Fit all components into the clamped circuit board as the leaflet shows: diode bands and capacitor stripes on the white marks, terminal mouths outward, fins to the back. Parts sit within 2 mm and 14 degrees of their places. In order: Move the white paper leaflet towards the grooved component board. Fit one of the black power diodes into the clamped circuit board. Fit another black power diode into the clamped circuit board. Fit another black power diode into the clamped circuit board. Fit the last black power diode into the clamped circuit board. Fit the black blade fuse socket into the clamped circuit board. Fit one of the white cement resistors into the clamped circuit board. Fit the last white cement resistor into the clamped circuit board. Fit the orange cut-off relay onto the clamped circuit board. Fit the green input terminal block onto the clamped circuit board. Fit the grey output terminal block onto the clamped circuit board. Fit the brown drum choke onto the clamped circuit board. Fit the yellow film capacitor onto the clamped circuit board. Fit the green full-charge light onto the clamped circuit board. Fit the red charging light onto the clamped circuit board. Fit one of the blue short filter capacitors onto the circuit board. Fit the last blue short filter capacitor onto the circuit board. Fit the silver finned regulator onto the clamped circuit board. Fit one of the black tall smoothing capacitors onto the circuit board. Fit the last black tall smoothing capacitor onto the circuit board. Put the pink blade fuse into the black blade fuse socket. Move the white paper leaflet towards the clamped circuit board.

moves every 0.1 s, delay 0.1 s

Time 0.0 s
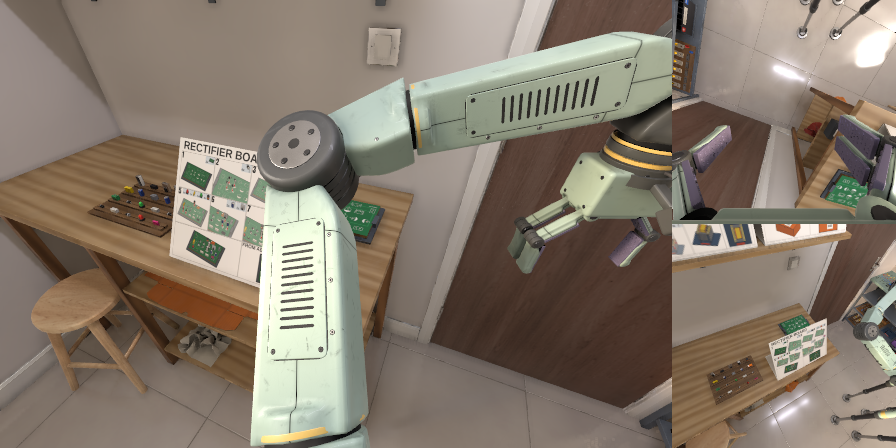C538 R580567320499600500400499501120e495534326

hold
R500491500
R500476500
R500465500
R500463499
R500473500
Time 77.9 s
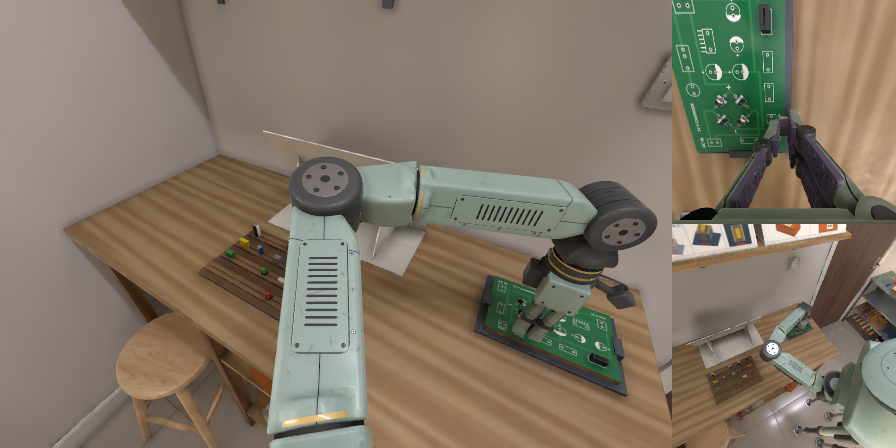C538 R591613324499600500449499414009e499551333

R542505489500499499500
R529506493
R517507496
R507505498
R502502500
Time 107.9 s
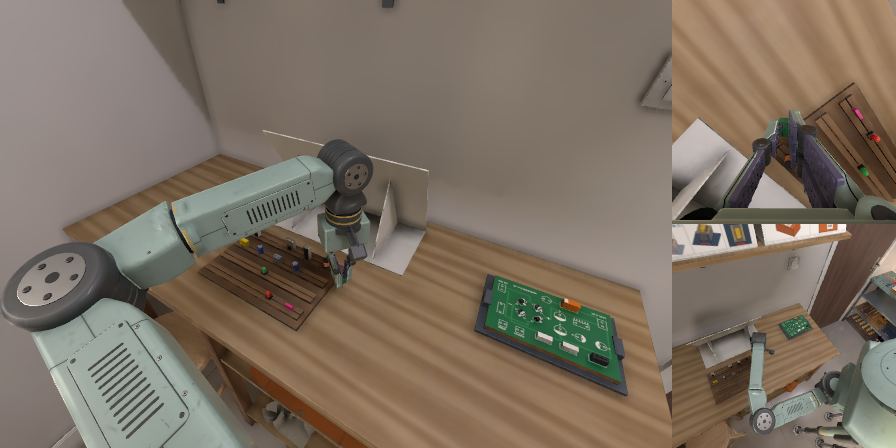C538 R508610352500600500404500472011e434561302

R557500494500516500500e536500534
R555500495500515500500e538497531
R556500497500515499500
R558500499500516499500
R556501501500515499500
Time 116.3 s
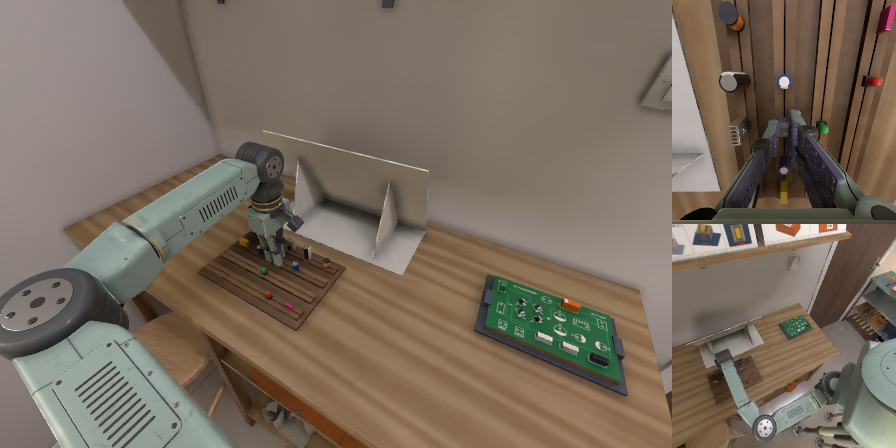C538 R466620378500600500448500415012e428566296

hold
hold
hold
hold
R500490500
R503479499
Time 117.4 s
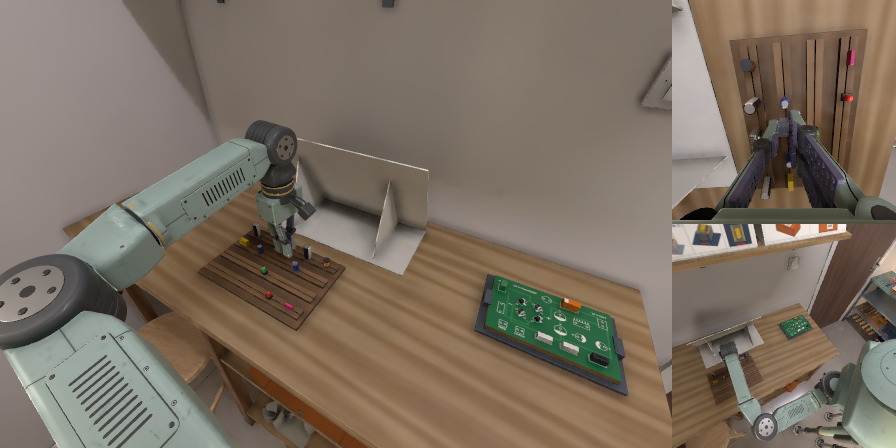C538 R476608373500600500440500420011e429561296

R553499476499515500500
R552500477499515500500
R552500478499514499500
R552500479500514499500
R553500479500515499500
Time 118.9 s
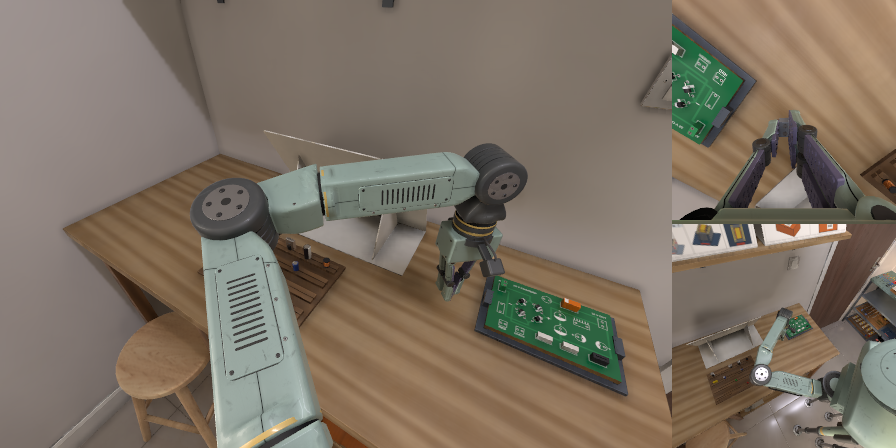C538 R557607343500600500401500484011e472556328

R555500490501514499500
R555500490501514499500
R556500491500514499500
R555500492500514499500
R555501493501514499500
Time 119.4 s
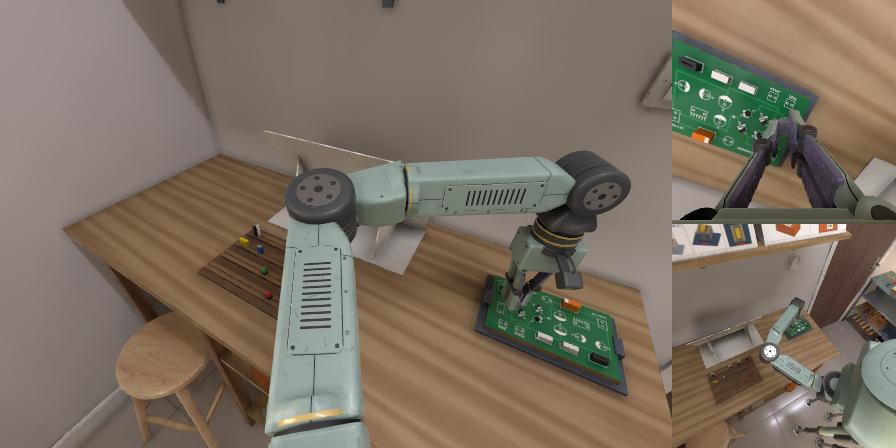C538 R590608337500600500401500514011e500556334

R556502494501515500500
R556504495501514500500
R556506496500514499500
R551509497500513499500
R543511498501511499500
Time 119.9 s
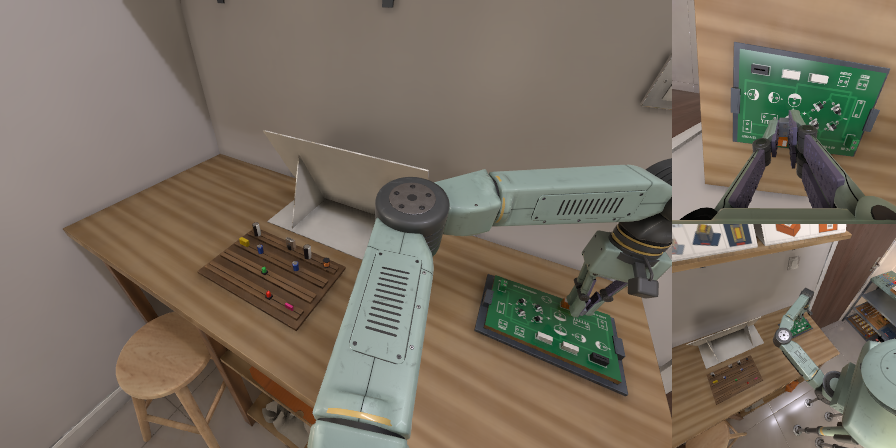C538 R620609333499600499408499539011e530558330

R529514499501507499500
R515514501501504499500
R505509502
hold
hold
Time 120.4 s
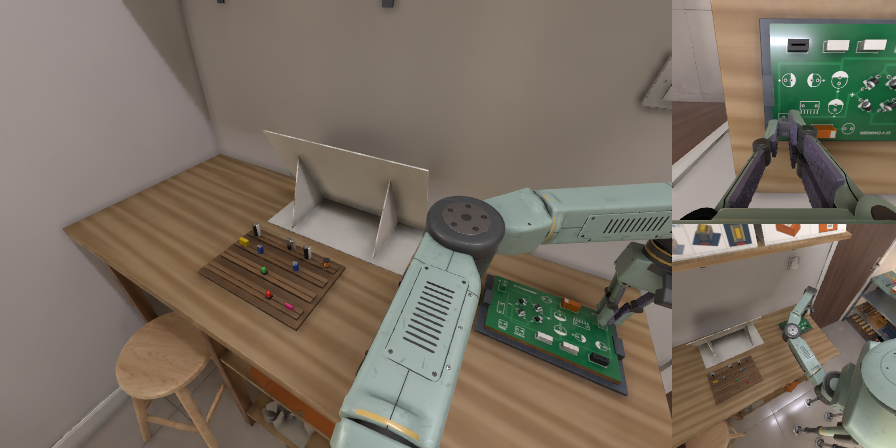C538 R633615333499600500414499550011e544562325

hold
R499503500
R499505500
R500506500
R500505500
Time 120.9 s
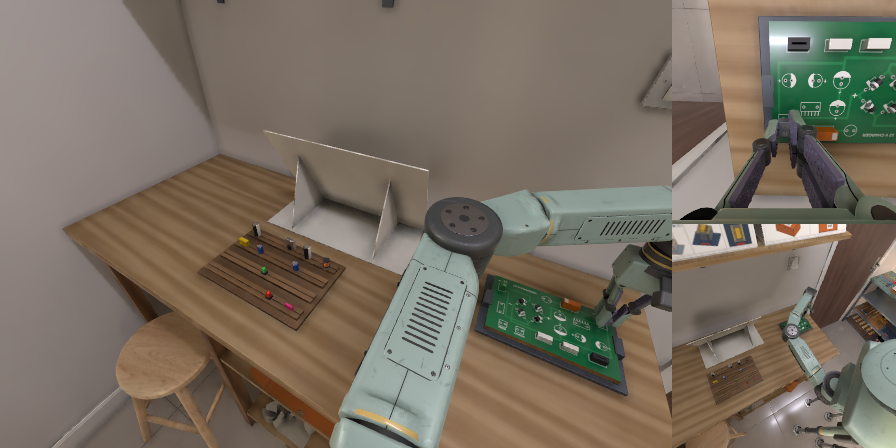C538 R633616333500600500413500550011e543562325

hold
hold
hold
R500501500
R500503500
R500503500
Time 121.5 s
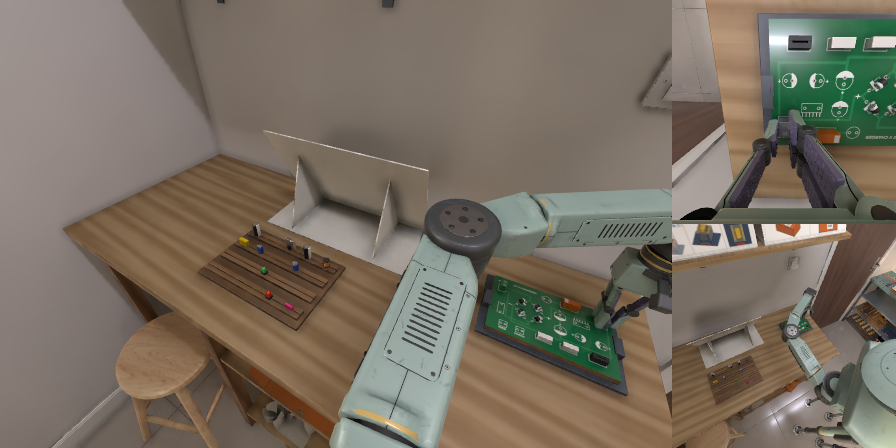C538 R633618333500600500413500550011e543563325

R500503500
hold
hold
R500502501500500500510
R500502501500500500509
hold
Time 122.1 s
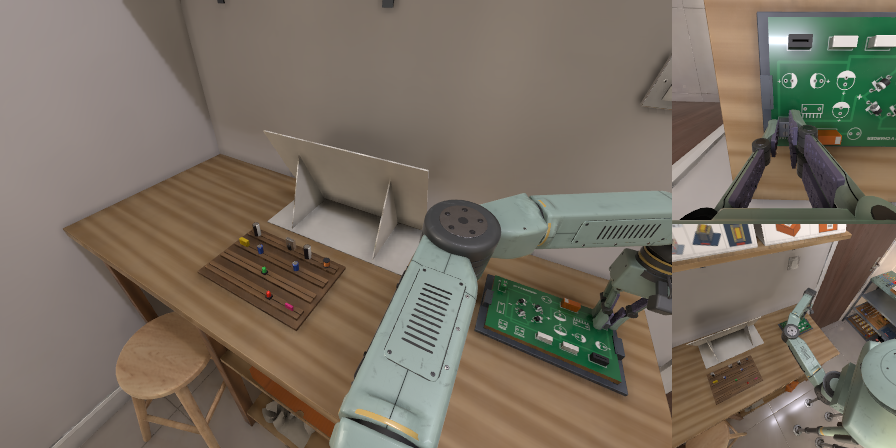C538 R633619333500600500413500550014e543563325

hold
R500494499
R500485499
R497473500500499500500
R492462499500498500500
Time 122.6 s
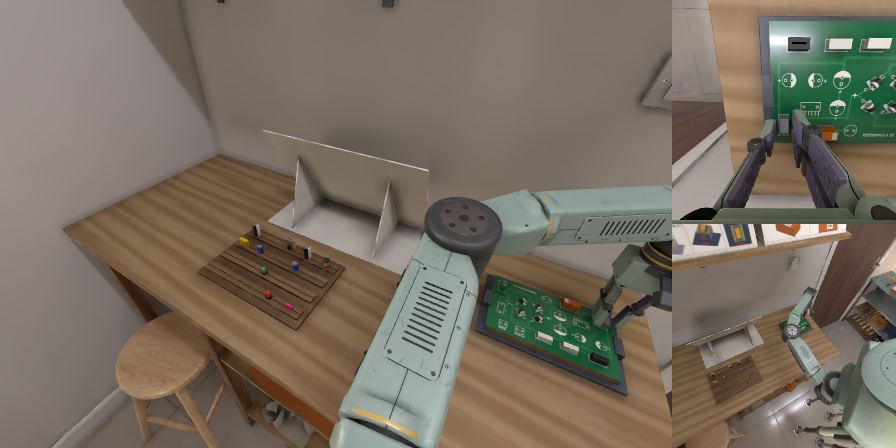C538 R633616333500600500413500550020e543562325

R479465498500494500507
R463478497500489500500
R450491498499485500500
R446498499499484500500
R444500501499483501500
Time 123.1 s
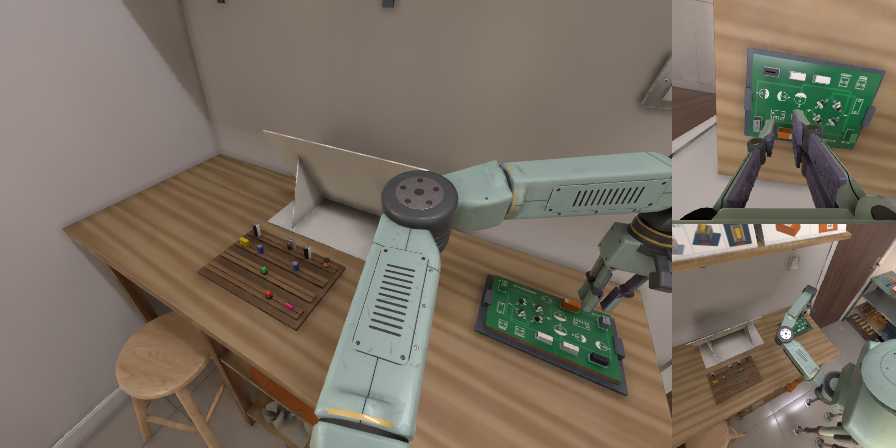C538 R616602332501600500406500534020e529554329

R444501502499483501500
R445501503499484501500e447502506
R445501505499483500500
R445501507499483500500
R445501509499483501500
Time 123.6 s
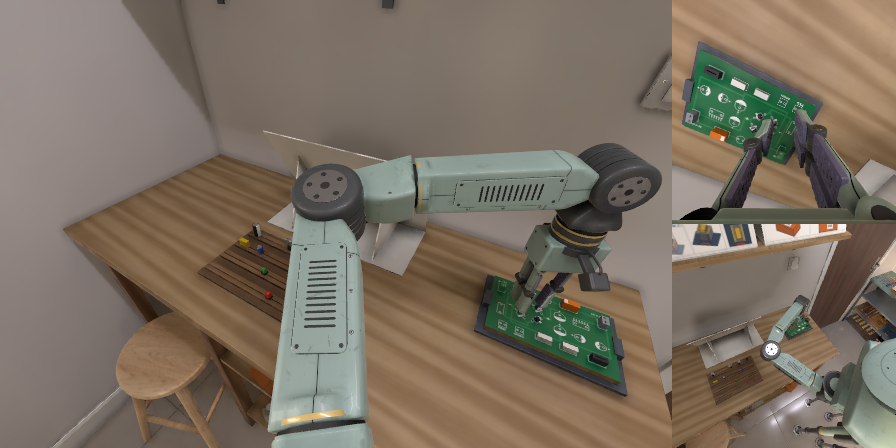C538 R587603333501600501400501504027e500554333

R446500510499483501500
R447500512499483501500
R448501514499483501500
R447501516499483501500
R448500517500483500500
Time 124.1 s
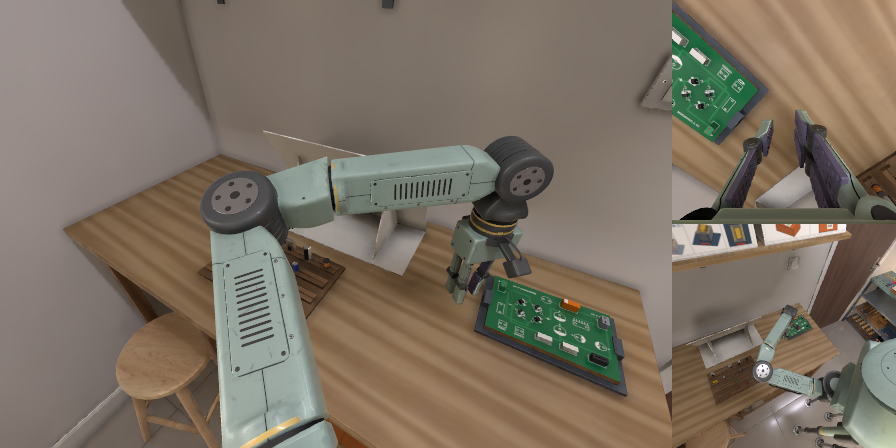C538 R559603339500600500404500474027e472554328

R449500519500483500500
R449500521500483501500
R450500523500483501500
R451500525500483501500
R451501526500483501500
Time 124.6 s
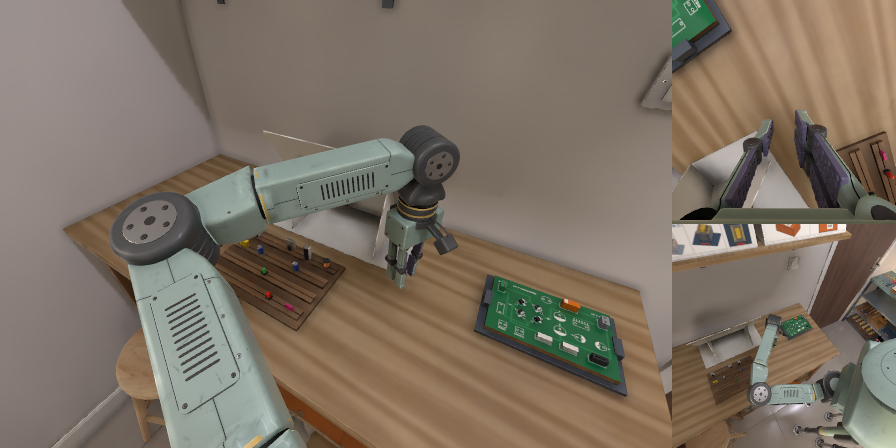C538 R532603350500600500416501445027e451555317

R454502527500484500500
R453503529500483500500
R454504530500484501500
R455507531500484501500
R462512528500486500500
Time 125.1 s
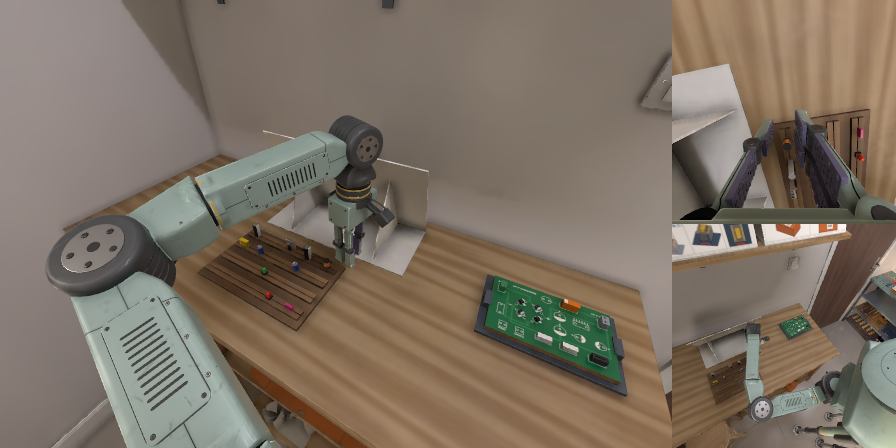C538 R508604365500600500436500423027e440557308

R470518524500489500500
R480522516501493501500
R492520507501497501500
R499514501
R501506500
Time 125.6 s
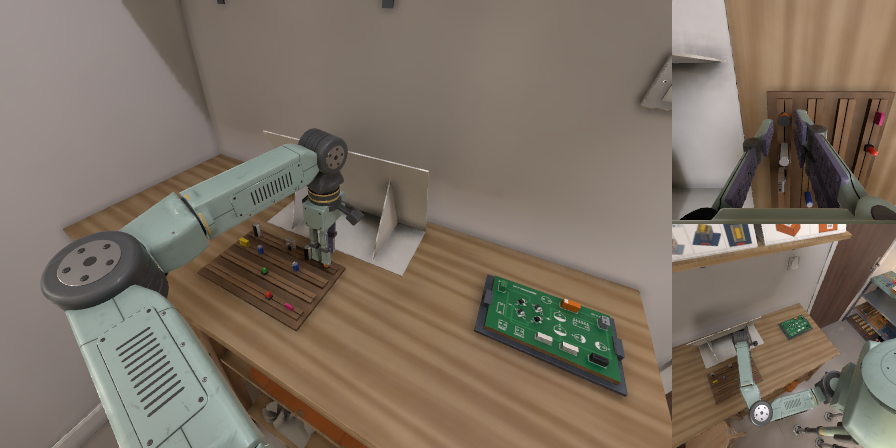C538 R496614374500600500448500415027e437562306

hold
hold
hold
R500506500
R500512500
R500513500
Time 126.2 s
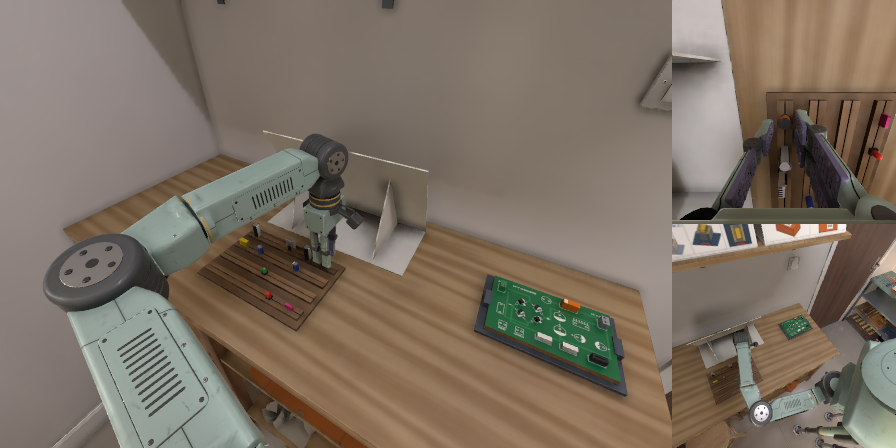C538 R496616374500600500448500415027e436563306

R500510500
R500507499
R500504500
R500502500
hold
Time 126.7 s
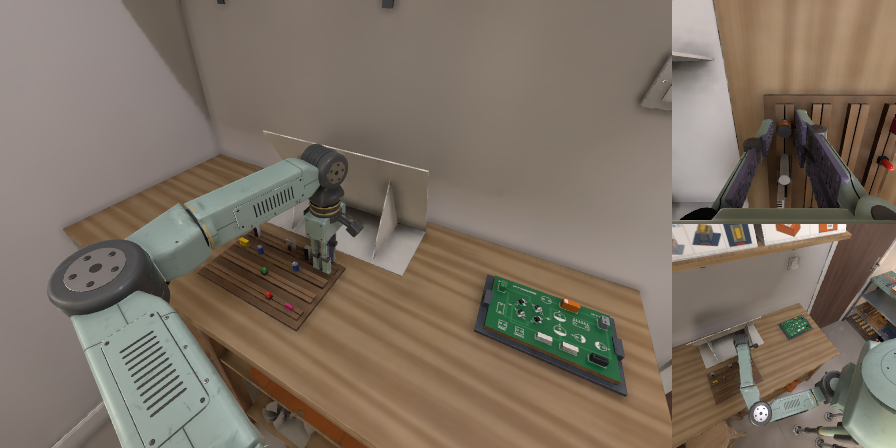C538 R496620373500600500448500415027e436565306

R500500500500500500473
hold
hold
hold
hold
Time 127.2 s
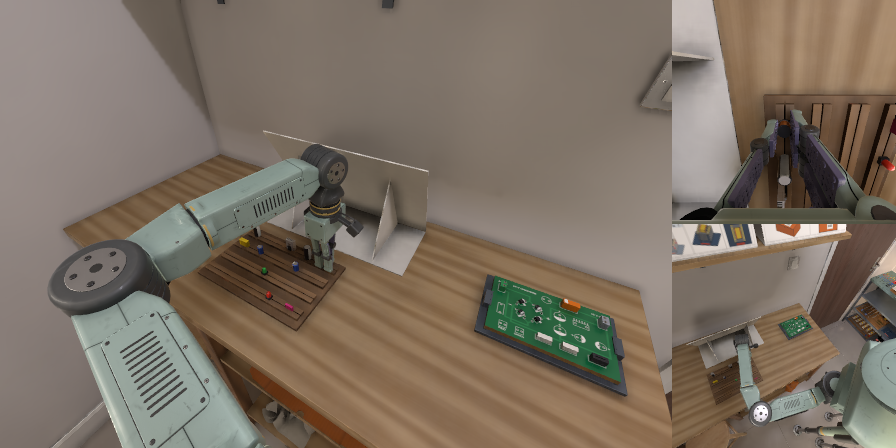C538 R496620374500600500448500415015e436565306

hold
hold
hold
hold
hold
R500490500
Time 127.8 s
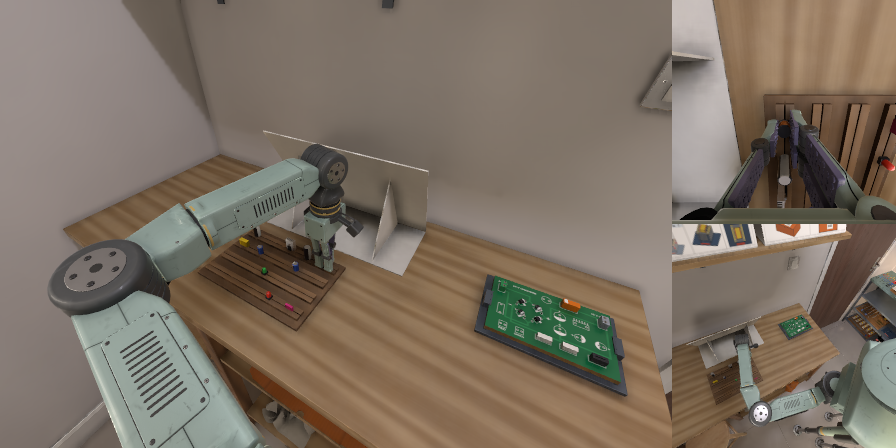C538 R496620374500600500448500415013e436565306

R502481498
R514480489
R529485479
R540491472
R546495469
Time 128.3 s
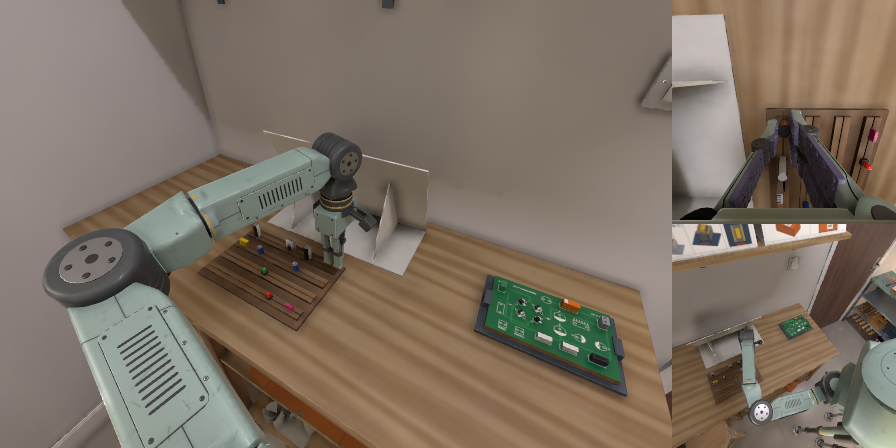C538 R504613368500600500448500415013e437561307

R547499471499499499500
R549500473
R550500475
R551499477500500500500
R553500479
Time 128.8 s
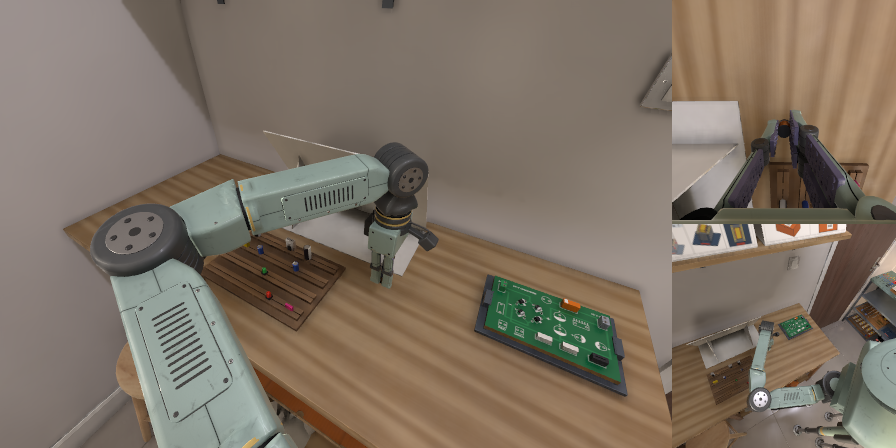C538 R530612353500600500449500414013e446558314

R554500482
R553500485
R555500487
R556500490500499499500
R555500492
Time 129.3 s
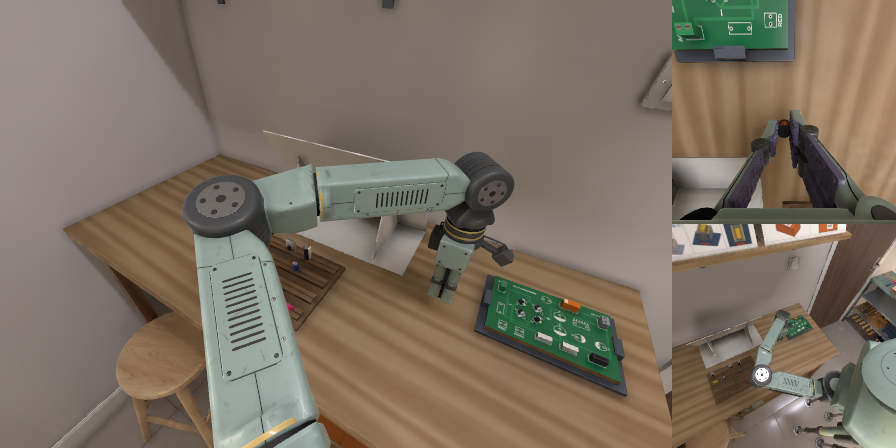C538 R558612345499600500449500414013e467554326

R556500495
R556500498
R556500501
R556500503
R556500505
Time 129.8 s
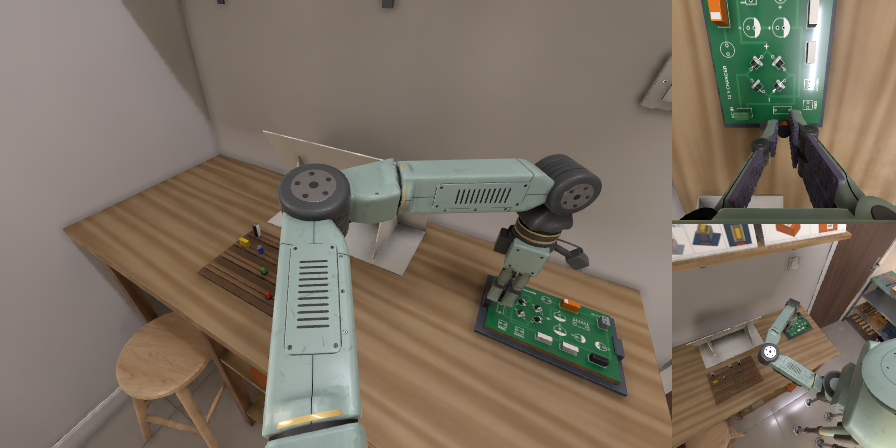C538 R585612343499600500450499414013e495554333

R554500508
R550500509
R542501509
R525507506
R510512504
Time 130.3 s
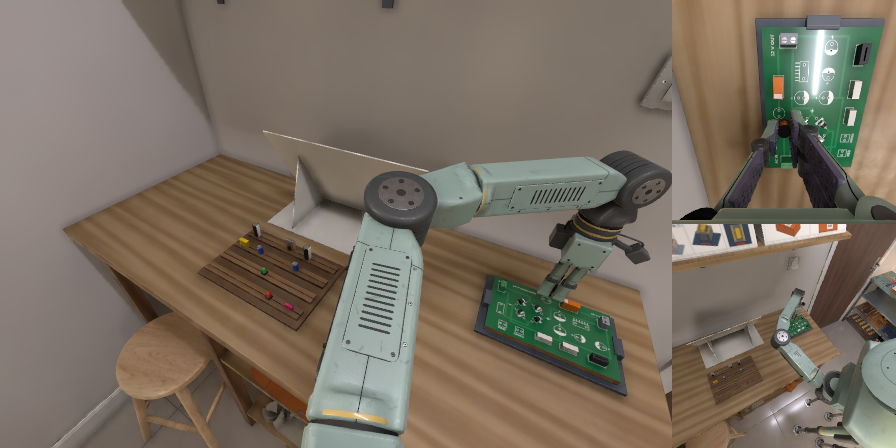C538 R613612347500600500450499414013e523556331

R501510502
R499503501500499500500
hold
hold
R500503500
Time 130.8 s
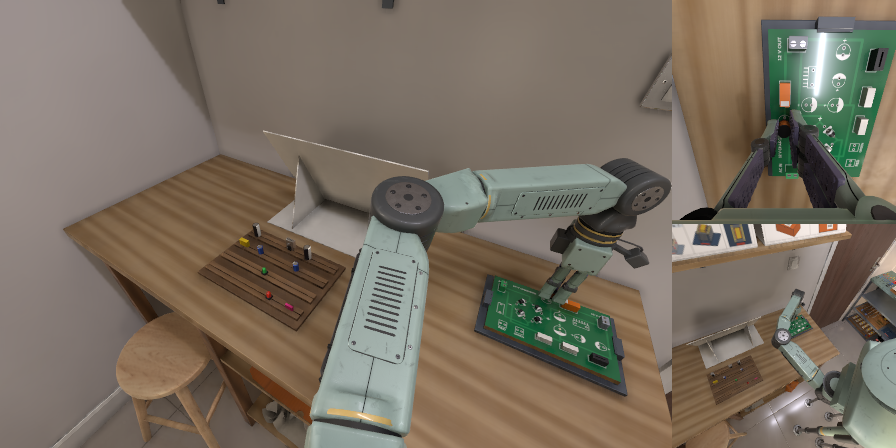C538 R614615348500600500450500413013e525558331

R500505500
R500506500
R500505500
hold
hold
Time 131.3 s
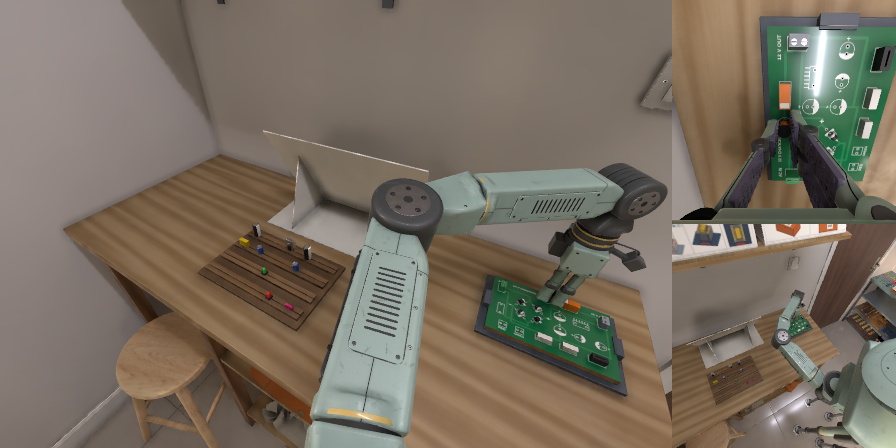C538 R614618347500600500450500413013e525559331

hold
R499501500
R499503500
R500504500
R500503500
R500502500
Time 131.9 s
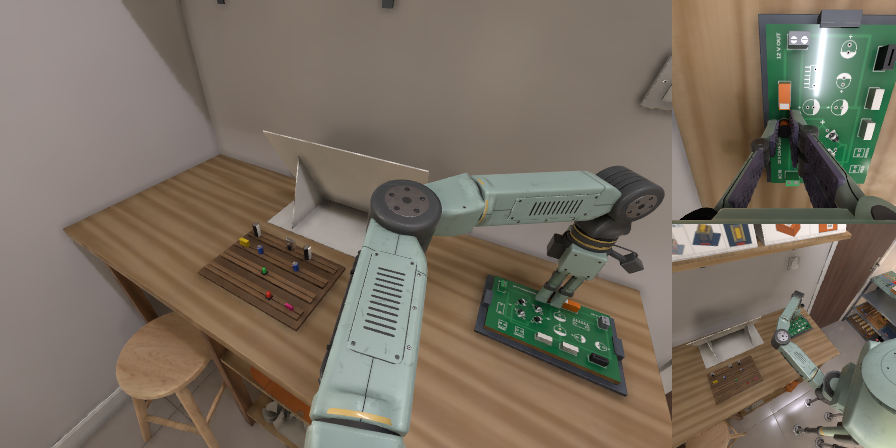C538 R614619348500600500450500413013e525559332

hold
hold
R500502500500500500510
hold
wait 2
R500494500
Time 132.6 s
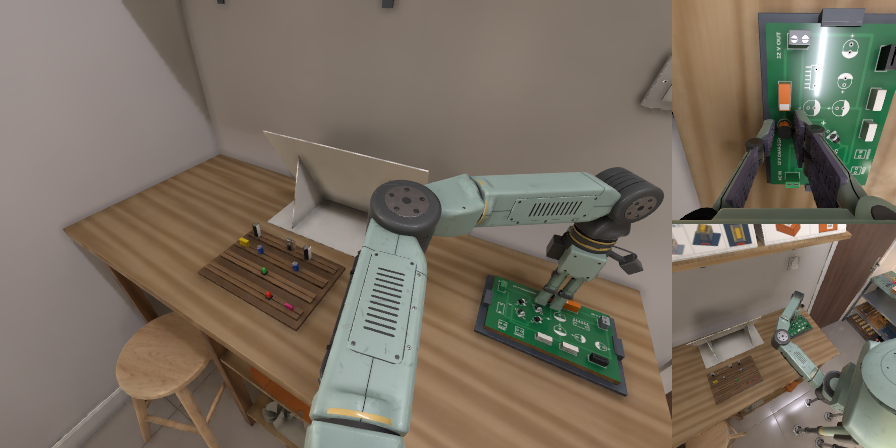C538 R614619347500600500450500413024e525559332

R500484500
R496472500
R488461499
R473464497
R457481496
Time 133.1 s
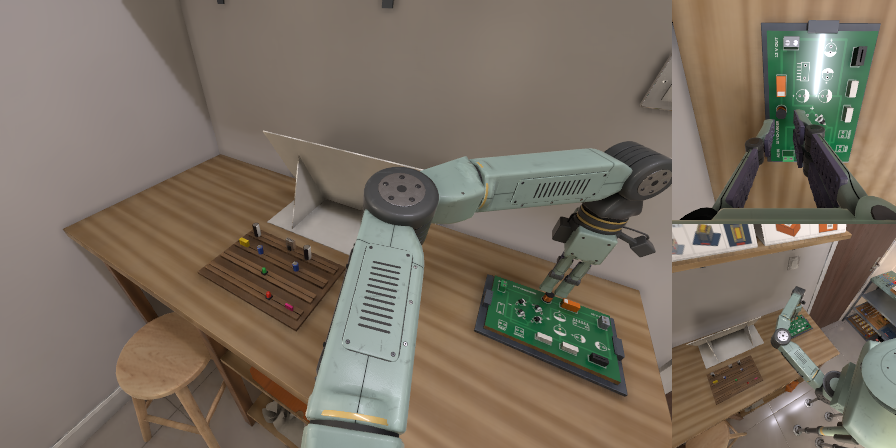C538 R611606347500600501450501413024e523554331

R446495497499501500500
R443500498e443500503
R442501498e444502500
R443500499e446502496
R442500501
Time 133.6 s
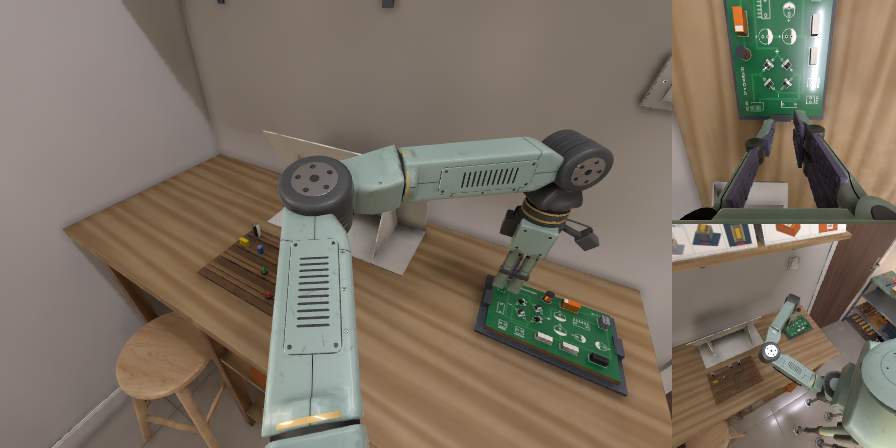C538 R586603346501600501450501414024e496551332

R442501503
R443501504
R442501506
R443500507
R443501508
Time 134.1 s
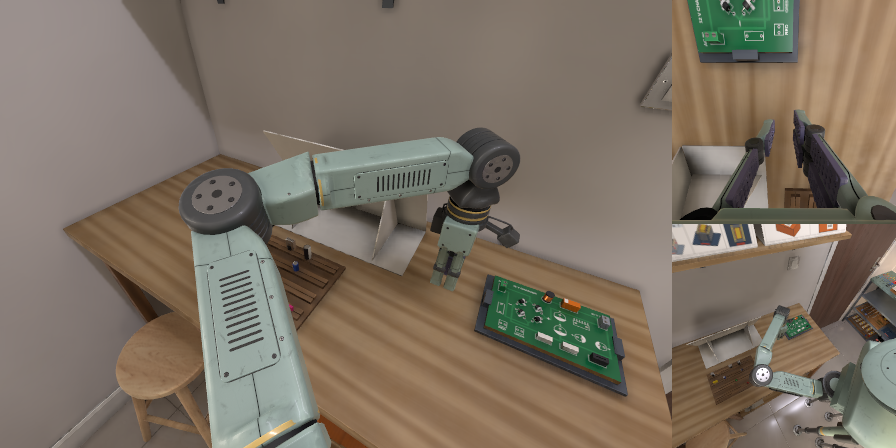C538 R552603348501600500450501414024e468552326

R444500510500501501500
R445500511
R444500513
R444500515
R445500516
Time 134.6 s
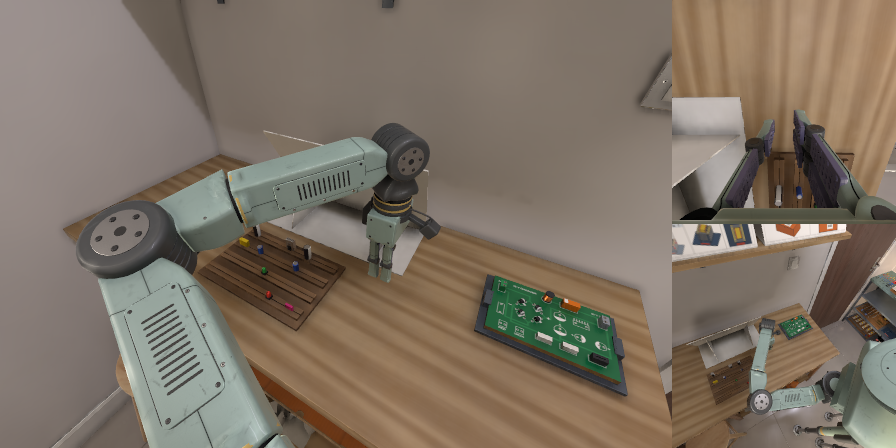C538 R523603353501600500449500414024e445555313

R446500517
R447501518
R447501520e483498479
R447500521e487490480
R447499523e490493484
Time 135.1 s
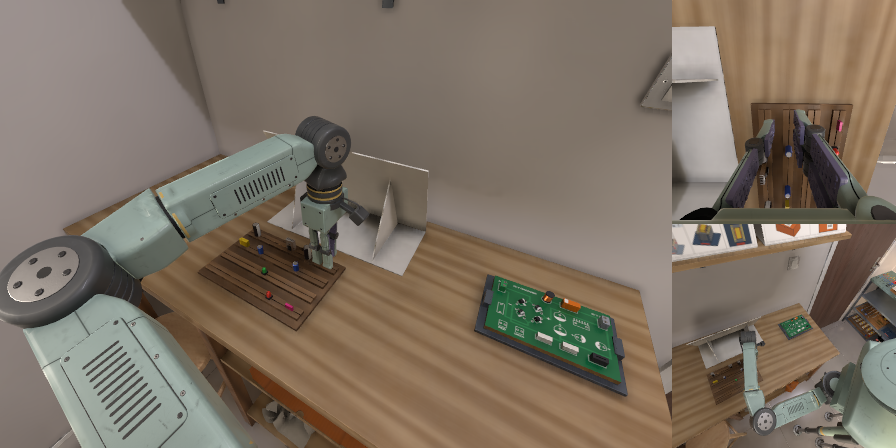C538 R494604363501600500449500414024e432558300

R449500524e493500490
R449501526
R449502527
R451503528501501501500
R453505529
